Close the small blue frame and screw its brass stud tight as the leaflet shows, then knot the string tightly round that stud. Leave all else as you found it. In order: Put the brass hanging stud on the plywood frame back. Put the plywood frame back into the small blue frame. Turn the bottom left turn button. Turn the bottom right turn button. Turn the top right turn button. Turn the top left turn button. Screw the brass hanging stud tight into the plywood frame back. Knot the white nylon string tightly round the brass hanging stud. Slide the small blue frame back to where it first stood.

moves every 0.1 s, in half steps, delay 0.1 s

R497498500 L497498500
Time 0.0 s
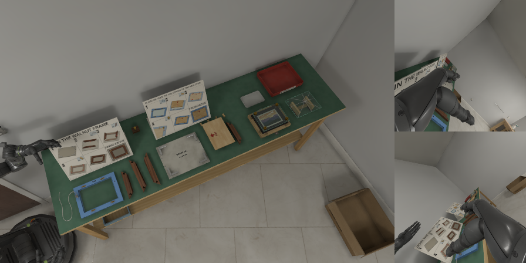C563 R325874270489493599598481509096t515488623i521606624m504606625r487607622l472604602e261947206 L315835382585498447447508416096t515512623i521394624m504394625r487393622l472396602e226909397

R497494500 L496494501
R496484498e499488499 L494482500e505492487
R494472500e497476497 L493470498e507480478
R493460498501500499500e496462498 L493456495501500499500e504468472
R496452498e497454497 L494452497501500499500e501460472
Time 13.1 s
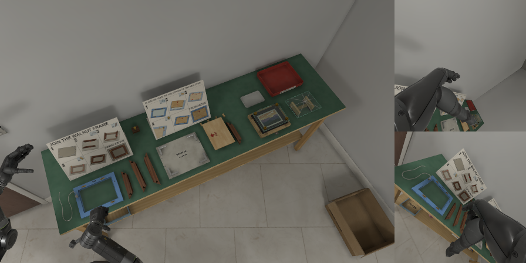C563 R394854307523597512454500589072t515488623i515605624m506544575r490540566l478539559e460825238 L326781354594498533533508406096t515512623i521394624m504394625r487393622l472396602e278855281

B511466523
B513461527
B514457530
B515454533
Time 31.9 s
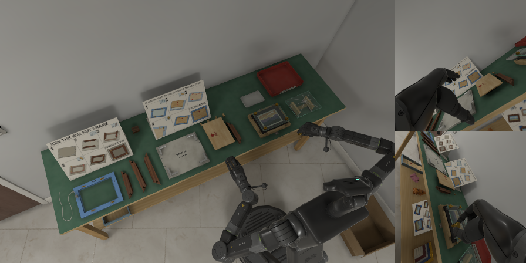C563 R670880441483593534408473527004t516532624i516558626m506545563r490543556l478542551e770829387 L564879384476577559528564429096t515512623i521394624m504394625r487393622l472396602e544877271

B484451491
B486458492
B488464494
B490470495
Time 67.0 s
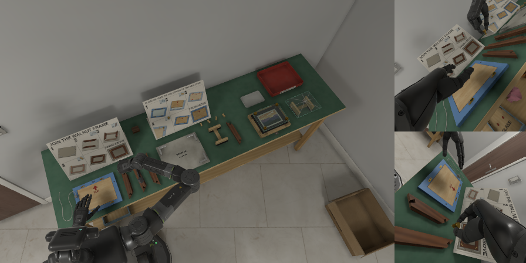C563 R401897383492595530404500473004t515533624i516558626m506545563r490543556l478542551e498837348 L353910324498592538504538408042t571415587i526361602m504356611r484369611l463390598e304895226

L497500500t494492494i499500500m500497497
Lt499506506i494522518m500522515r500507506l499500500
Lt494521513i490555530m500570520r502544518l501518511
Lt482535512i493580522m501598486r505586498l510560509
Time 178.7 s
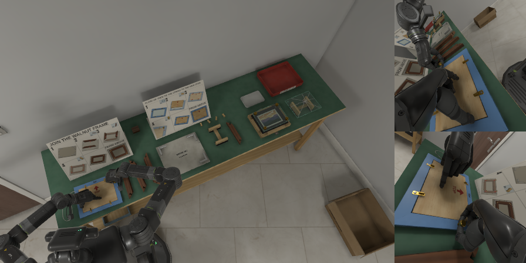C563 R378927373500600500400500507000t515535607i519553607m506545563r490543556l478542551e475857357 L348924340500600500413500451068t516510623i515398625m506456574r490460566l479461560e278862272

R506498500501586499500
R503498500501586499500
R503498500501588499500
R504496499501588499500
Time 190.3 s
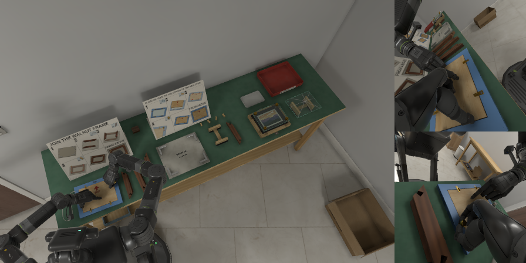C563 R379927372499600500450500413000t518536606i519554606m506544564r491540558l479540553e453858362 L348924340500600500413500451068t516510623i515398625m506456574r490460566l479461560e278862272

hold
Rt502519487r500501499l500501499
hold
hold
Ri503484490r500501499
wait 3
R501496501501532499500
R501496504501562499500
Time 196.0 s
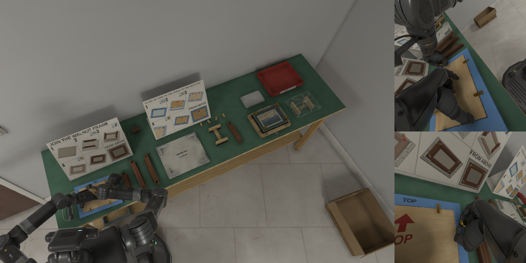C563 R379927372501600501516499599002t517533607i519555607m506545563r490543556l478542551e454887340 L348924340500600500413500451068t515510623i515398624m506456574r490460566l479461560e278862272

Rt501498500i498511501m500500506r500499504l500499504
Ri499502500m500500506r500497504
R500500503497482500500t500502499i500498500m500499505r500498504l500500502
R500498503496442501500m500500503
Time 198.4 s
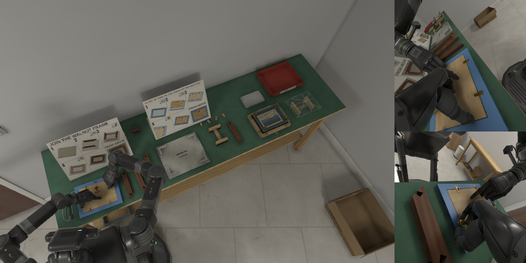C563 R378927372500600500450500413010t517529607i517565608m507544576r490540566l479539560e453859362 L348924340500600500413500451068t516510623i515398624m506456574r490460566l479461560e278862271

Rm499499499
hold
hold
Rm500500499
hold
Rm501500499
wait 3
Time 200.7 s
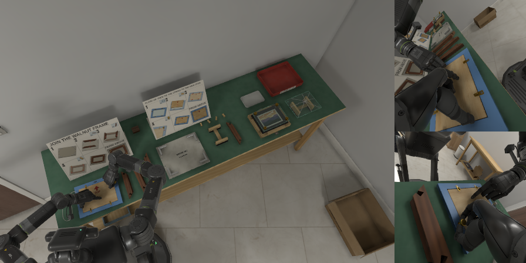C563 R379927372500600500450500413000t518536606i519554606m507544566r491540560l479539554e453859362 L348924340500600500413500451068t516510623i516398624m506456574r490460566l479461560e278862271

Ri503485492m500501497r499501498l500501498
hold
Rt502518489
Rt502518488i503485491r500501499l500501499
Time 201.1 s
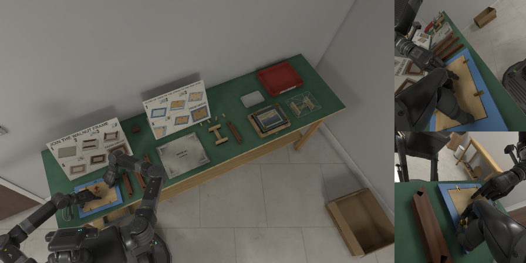C563 R379927372500600500450500413000t518536606i519554606m507545562r490541557l479540552e453859362 L348924340500600500413500451068t516510623i516398624m506456574r490460566l479461560e278862272

hold
R503496500501512501500
R501496501501540501500t502519488r500502499l500501499
R501496501501566499500
R501496501501582499500e574494486
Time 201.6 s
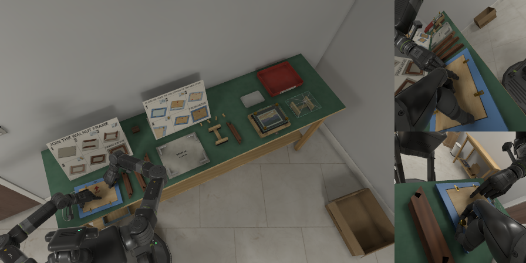C563 R379927372500600500442500419000t517536606i519554606m507545562r490542556l478541551e456859361 L348924340500600500413500451068t516510623i516398624m506456574r490460566l479461560e278862272

R501496501500586500500
R503496503501586501500
R503496503501584501500
R503496503503582500500
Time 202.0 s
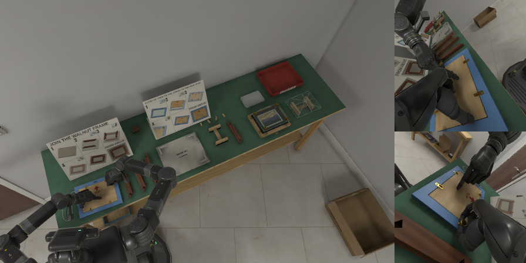C563 R379927372501600500406501467000t514537607i519554606m507545562r490543556l478542550e471858357 L348924340500600500413500451068t516510623i515398624m506456574r490460566l479461560e278862271

R503498500500582500500t507518487i503485492e539506480
R503498500500582500500
R503498500500584500500
R503498500503586500500
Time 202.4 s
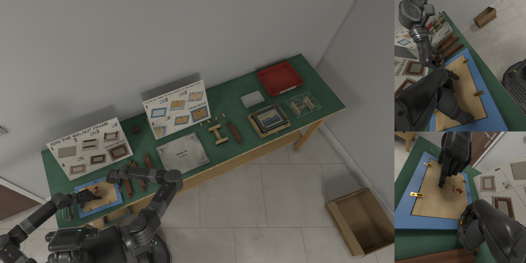C563 R379927372501600499401501513000t514537607i519554606m507545562r490543556l478542550e476859355 L348924340500600500413500451068t516510623i515398624m506456574r490460566l479461560e278862271

R503496500503586500500
R503496500503586500500
R503496500500586500500
R501496499500586500500
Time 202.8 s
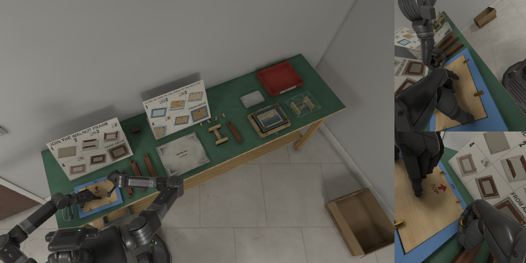C563 R380927372500600500428500569000t515537607i519554607m507545562r490543556l478542550e475871348 L348924340500600500413500451068t516510623i515398624m506456574r490460566l479461560e278862271

R501496499501586499500
R501496499501586499500t507520486
R501496499500586497500
R500496497499586499500t507518488i503487494l500500501
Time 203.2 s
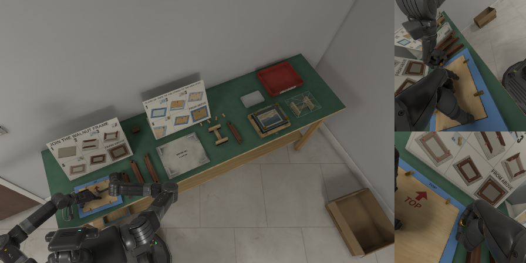C563 R380927372500600500469500595000t515537607i519554607m507545562r490543556l478542550e467879344 L348924340500600500413500451068t516510623i515398624m506456574r490460566l479461560e278862271

R500496497499578499500t507515490i502489496m500500501r500500501e427534483
R499496499500548500500t506512492i501492498m500499502l501499502 Li498511502
R499496499500520497500t506509494i501495499m500499503r500499502l501499502
Rt504506496i500497500m500499504r500499503l501499503
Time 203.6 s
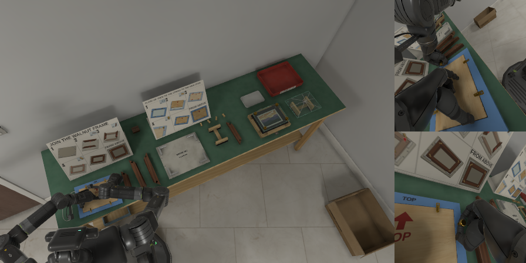C563 R380927372499600500516500599000t515536607i519554607m507544564r490543557l478541552e455886341 L348924340500600500413500451068t516510623i515398624m506456574r490460566l479461560e279862272

hold
Rm500500504r500499503l500499503
hold
Rt504508495
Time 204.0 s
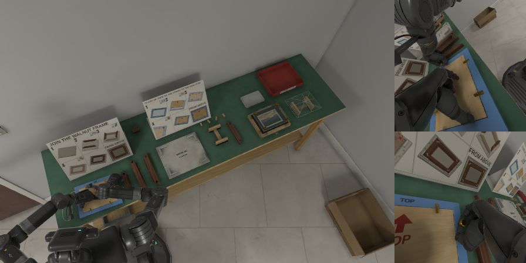C563 R380927372500600500517500599000t516536607i519554607m507544569r490541561l478540555e454886341 L348924340500600500413500451068t516510623i515398624m506456574r490460566l479461560e278862271

Ri500496499
Rt505510494i501495499
hold
hold
Rt504508495i500496500m500500499r500500499l501500499
Rt503506496i500497500r499500500l501500500
Rm499500500r500500501
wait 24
Rm500500501
Rt501503498i500499500
Rt500499500i500499500m500500499
Ri500501500m500500499
Rt500498499i500502500
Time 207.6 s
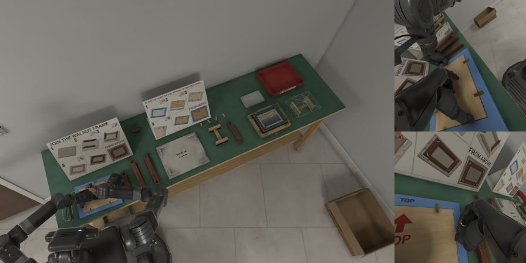C563 R380927372500600499517500598000t516534608i519554607m506544569r490541562l479540556e454886341 L348924340500600500413500451068t516510623i515398624m506456574r490460566l479461560e278862271

Rt501498499i500503500
Rt500497500i499503500 Li498511502
Rt500493501i498509500m500500502r500500502l500500501
Rt501496500i498511501m500499503l500500502
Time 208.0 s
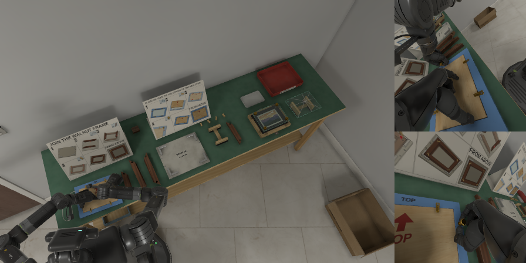C563 R380927371500600499517501599006t516530608i519558607m506544569r490541563l479540556e454886341 L348924340500600500413500451068t515510623i515398624m506456574r490460566l479461560e279862272

Rt501499499i498511501m500499504r500500502
Ri499503501m500500502r500500502l500500502
R500500503500472500500i500498500m500501502
R498502504500430500500r500499501
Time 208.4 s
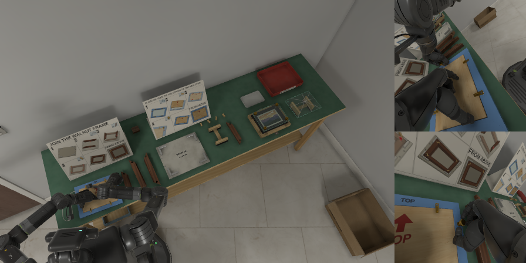C563 R380927371500600500516500599012t517529607i517568608m506543573r490541565l479540559e454886341 L348924340500600500413500451068t515510623i515398624m506456574r490460566l479461560e279862272

R498502504500396500500l500499501
R497500503499384501500e596432531
R499500501499380501500i500499500m500500502
R496502501497378500500
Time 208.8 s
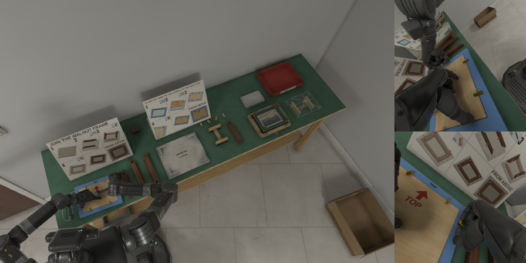C563 R380927372501600500443501582010t517529607i517565608m506543573r490540566l478539560e472874347 L348924340500600500413500451068t515510623i515398624m506456574r490460566l479461560e278862271

R496502501499388501500e541420539
R494502500499402501500
R497502500499414501500m500501503
R496502501497418500500
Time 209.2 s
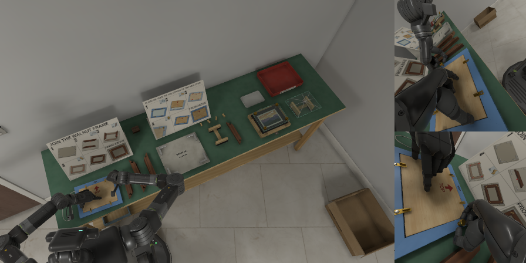C563 R380927372501600501406501534010t517529607i517565608m506543573r490540566l478539560e477863352 L348924340500600500413500451068t515510622i515398624m506456574r490460566l479461560e278862271

R496502501497420500500
R496502501499420501500
R496502498500414500500 Li499511502
R496502498500404500500
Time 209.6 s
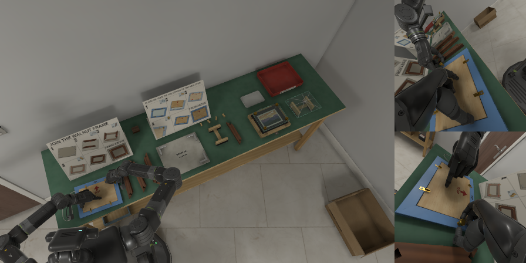C563 R380927372500600501402501482010t517529607i517565608m506543574r490540566l478539560e474856357 L348924340500600500413500451068t515510623i515398624m506456574r490460566l479461560e278862271

R496502496499396499500
R496502496497388500500
R497502494499402499500m501501502e410500517
R499502496499442499500
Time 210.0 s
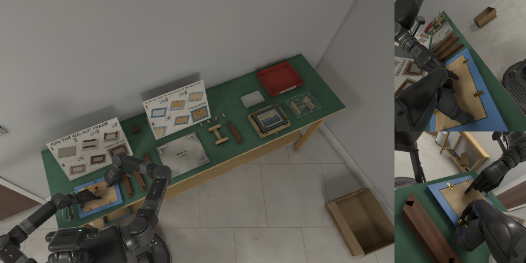C563 R379927372499600500442500419010t517529607i517565608m506544574r490540566l478539560e456858361 L348924340500600500413500451068t516510623i515398624m506456574r490460566l479461560e278862271

Li499511503
Rm500500501
hold
Li499511502
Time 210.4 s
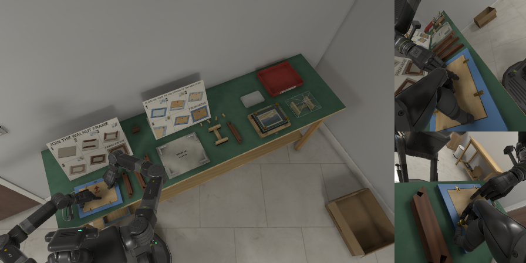C563 R379927372500600500450500413010t517529607i517565608m507544575r490540566l478539560e453857362 L348924340500600500413500451068t516510623i515398625m506456574r490460566l479461560e279862271

hold
Rm499500500
Rm499499500
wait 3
Rm500500499
hold
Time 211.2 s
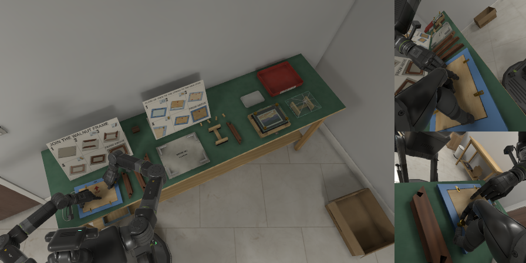C563 R379927371500600500450500413010t517529607i517565608m506544574r490540566l478539560e453857362 L348924340500600500413500451068t516510623i516398625m506456574r490460566l479461560e279862271

R501500501500500500500t500502500i500497500
R501502501t501505500i501495500
Ri501495500
Rt500501500i501495500
Rt500498500i500495500
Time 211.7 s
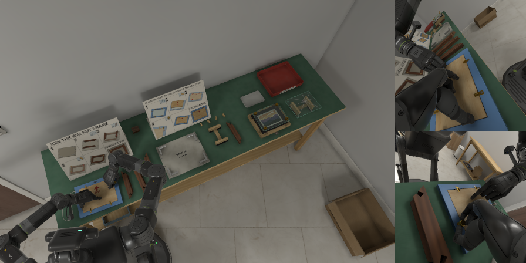C563 R379927372500600500450500413005t518532607i519560608m506544574r490540566l478539560e453857362 L348924340500600500413500451068t516510623i516398625m506456574r490460566l479461560e279862271

Rt500501498i500498498
Rt501509495i501492495m500500498r500500498l501501498 Li498511502
Rt502515492i503486491m500500497r500500497
Rt502517491i504484490m500500497l501500497
Rt502517491i504484490m500500497r500500497l500500497
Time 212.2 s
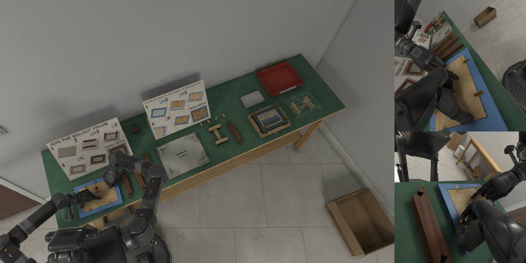C563 R379927372500600500450500413002t518534605i519556607m506544571r490540564l479540558e453858362 L348924340500600500413500451068t516510623i515398625m506456574r490460566l479461560e279862271

Rt502517491i503485491m500500497r500500497
Rt502517490m500500497r500500497l500500498
Rt502518489m500500497r500500497l501501498
hold
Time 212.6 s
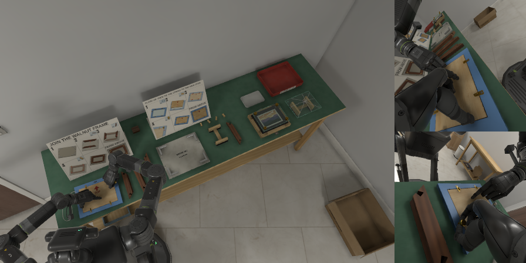C563 R379927371500600500450500413000t518535606i519554606m506544567r491540560l479540555e453858362 L348924340500600500413500451068t516510623i515398625m506456574r490460566l479461560e279862271

Ri503485491m500500497r499501498l500501498
hold
hold
Rt502518488m500501499r500501499l500501498
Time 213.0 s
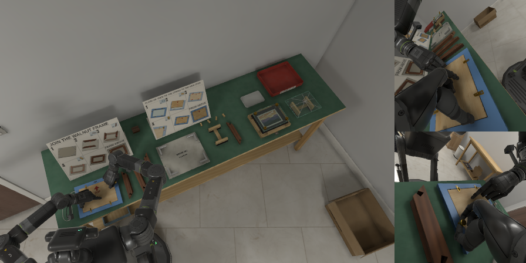C563 R379927371500600500450500413000t518536606i519554606m506545563r490541557l478541552e453858362 L348924340500600500413500451068t516510623i515398625m506456574r490460566l479461560e279862271

hold
hold
Rr500501499
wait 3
R500496500501530499500
R500496500501562499500
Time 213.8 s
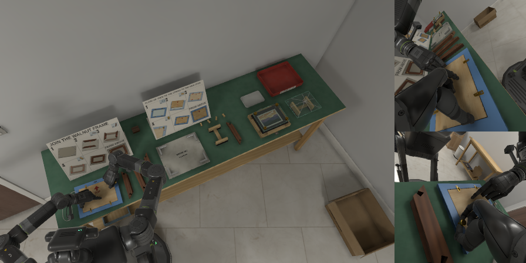C563 R379927371500600500445500416000t518536606i519554606m506545563r490542556l478542551e454858362 L348924340500600500413500451068t516510623i515398625m506456574r490460566l479461560e279862271

R503496500500582500500
R501496501501584501500e576490488
R501496501501584501500
R501496501501586499500
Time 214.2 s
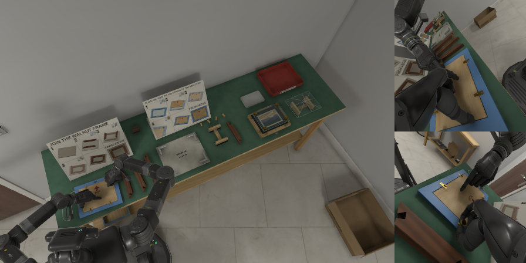C563 R379927372501600500410501456000t516536606i519554606m506545563r490542556l478542551e468857359 L348924340500600500413500451068t516510623i515398625m506456574r490460566l479461560e278862271

R503496500500586500500
R501496499500586500500e546510477
R501496499501584501500t504519487i503485492r500501499e538540462
R501496499501586501500
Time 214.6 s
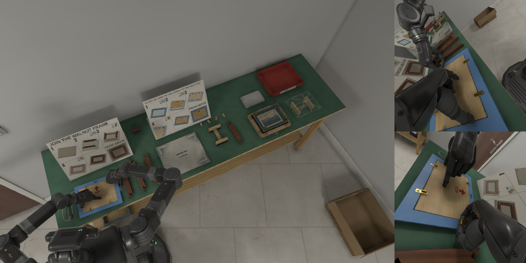C563 R379927372501600500400501503000t516536606i519554606m506545563r490542556l478542551e474856357 L348924340500600500413500451068t516510623i515398625m506456574r490460566l479461560e278862271

R501496499500586500500
R501496499501586499500
R501496499501586499500
R501496499503586500500
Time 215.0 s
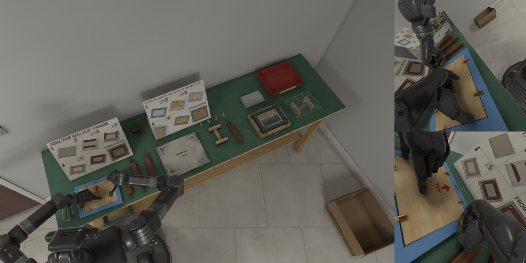C563 R380927372501600499417501556000t516536607i519554607m506545563r490543556l478542551e477866350 L348924340500600500413500451068t516510623i515398625m506456574r490460566l479461560e278862271

R501496499501586501500
R501496499500586500500
R501496499499586499500
R500496497500588497500
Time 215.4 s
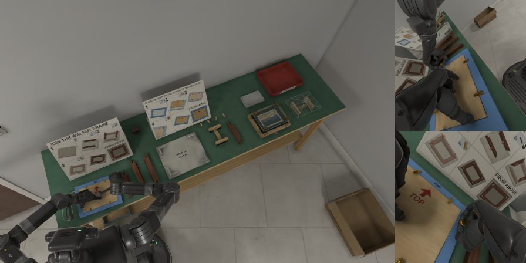C563 R380927372500600499459500591000t516536607i519554607m506545563r490543556l478542551e471877344 L348924340500600500413500451068t516510623i515398625m506456574r490460566l479461560e278862271

R500496497501586499500e423544481
R500496497500582500500
R500496497500554500500t505519486i503485492
R499496499499526499500
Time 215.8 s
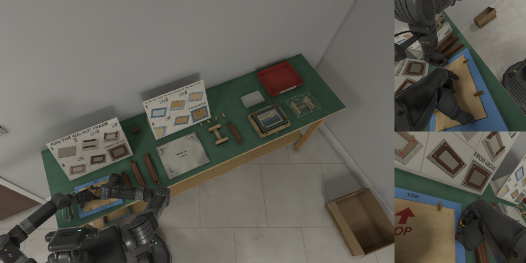C563 R380927371500600500512500599000t516536607i519554607m506545563r490543556l478542551e457886340 L348924340500600500413500451068t516510623i515398625m506456574r490460566l479461560e278862272

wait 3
Rt505520485i503484492
hold
hold
R500500500500500500500
hold
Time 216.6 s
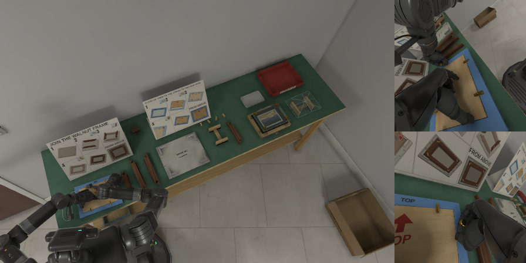C563 R380927371500600500517500599000t516536607i519554607m506545563r490543556l478542551e454887339 L348924340500600500413500451068t516510623i515398625m506456574r490460566l479461560e278862271

Ri503485493
Rt505518488i502487495m500500501r499500501
Rt504513492i502491497r500500501
Rt501504498i500497499m500499500r501500500
